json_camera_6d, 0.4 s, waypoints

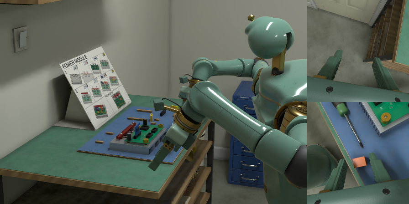R 132 65 1982, -29 95 -15, -82 -17 55, 44. L 10 150 1317, -54 76 36, 24 -27 93, 60. Camera 702, 1 -96 -29
{"right": {"position": [0.132, 0.065, 1.982], "rotation": [-0.497, -0.280, -0.821, -0.817, -0.166, 0.552], "gripper": 0.044}, "left": {"position": [0.010, 0.150, 1.317], "rotation": [-0.804, -0.593, 0.035, 0.238, -0.269, 0.933], "gripper": 0.060}}

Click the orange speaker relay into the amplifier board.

{"right": {"position": [0.132, 0.100, 1.990], "rotation": [-0.489, -0.276, -0.828, -0.825, -0.162, 0.541], "gripper": 0.044}, "left": {"position": [0.010, 0.150, 1.317], "rotation": [-0.805, -0.593, 0.035, 0.238, -0.269, 0.933], "gripper": 0.060}}
